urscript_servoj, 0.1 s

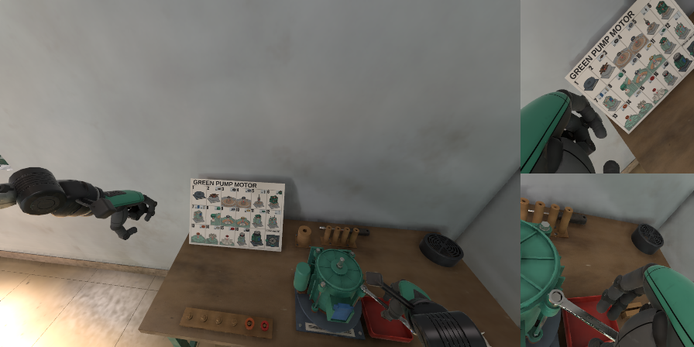R joints -28 16 2 134 -8 -73 50, 340 -286 211, 11 10 -99, 79 -61 3, 27, tips 15 26 125, 24 68 125, 6 68 125, -10 40 66, -21 39 60. L joints 33 105 -46 128 78 -38 25, 388 350 371, 0 0 -100, -98 21 0, 15, tips 17 -26 106, 18 -68 108, 6 -44 74, -10 -40 66, -21 -39 59. Torso joints 436. Base. Camera 89 10 755, 83 9 -55, 11 -99 0
servoj([-0.4837, 0.2738, 0.0375, 2.3414, -0.1342, -1.2801, 0.8784]) # right
rq_move(183) # right
set_thumb([0.015, 0.026, 0.125]) # right
set_index([0.024, 0.068, 0.125]) # right
set_middle([0.006, 0.068, 0.125]) # right
set_ring([-0.010, 0.040, 0.066]) # right
set_little([-0.021, 0.039, 0.060]) # right
servoj([0.5726, 1.8386, -0.7946, 2.2378, 1.3563, -0.6554, 0.4344]) # left
rq_move(216) # left
set_thumb([0.017, -0.026, 0.106]) # left
set_index([0.018, -0.068, 0.108]) # left
set_middle([0.006, -0.044, 0.074]) # left
set_ring([-0.010, -0.040, 0.066]) # left
set_little([-0.021, -0.039, 0.059]) # left
set_torso([0.436])
set_base([0.000, 0.000, 0.0000])

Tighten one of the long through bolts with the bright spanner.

servoj([-0.4855, 0.2735, 0.0380, 2.3432, -0.1346, -1.2801, 0.8783]) # right
rq_move(190) # right
set_thumb([0.015, 0.029, 0.125]) # right
set_index([0.024, 0.066, 0.125]) # right
set_middle([0.006, 0.066, 0.125]) # right
set_ring([-0.010, 0.040, 0.065]) # right
set_thumb([0.017, -0.026, 0.107]) # left
set_little([-0.021, -0.040, 0.059]) # left
